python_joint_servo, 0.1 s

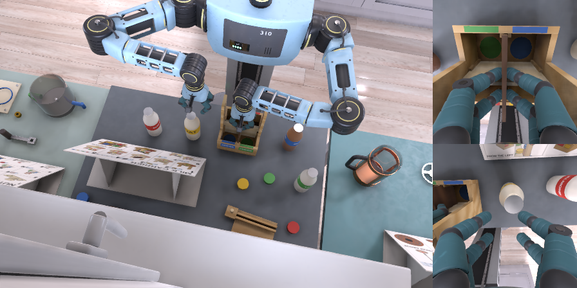R joints 97 57 -91 141 -84 90 -5, 306 -150 207, 1 0 -100, -2 -100 0, 36, tips 19 -26 131, 19 26 131, -19 26 131, -19 -26 131. L joints 86 21 -101 124 -100 83 13, 293 16 111, 0 2 -100, -1 -100 -2, 0, tips 19 7 130, 19 -8 130, -19 -8 130, -19 7 130. Torso joints 715. Base. Camera 861 25 1286, -37 -7 -93, -21 98 1
right.servo_j([1.696, 0.988, -1.586, 2.461, -1.466, 1.573, -0.081])
right.gripper.move(0.036)
right.move_thumb(0.019, -0.026, 0.131)
right.move_index(0.019, 0.026, 0.131)
right.move_middle(-0.019, 0.026, 0.131)
right.move_ring(-0.019, -0.026, 0.131)
left.servo_j([1.500, 0.373, -1.757, 2.165, -1.741, 1.455, 0.230])
left.gripper.move(0.000)
left.move_thumb(0.019, 0.007, 0.130)
left.move_index(0.019, -0.008, 0.130)
left.move_middle(-0.019, -0.008, 0.130)
left.move_ring(-0.019, 0.007, 0.130)
torso.move(0.715)
base.move(0.000, 0.000, 0.000)

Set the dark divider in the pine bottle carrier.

left.servo_j([1.489, 0.372, -1.772, 2.156, -1.759, 1.443, 0.226])
left.move_thumb(0.019, -0.015, 0.118)
left.move_index(0.019, 0.029, 0.100)
left.move_middle(-0.019, 0.030, 0.098)
left.move_ring(-0.019, -0.029, 0.101)
